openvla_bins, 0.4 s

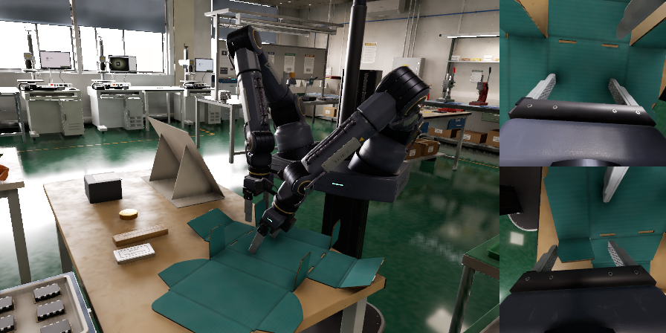R 25 143 1113, -3 96 28, -53 22 -82, 97. L 41 209 992, -38 80 46, 54 -21 82, 104. Base. Camera 1290, 4 -96 -28

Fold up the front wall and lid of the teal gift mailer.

122 117 113 128 128 128 222 128 128 128 128 128 128 242 128 128 128
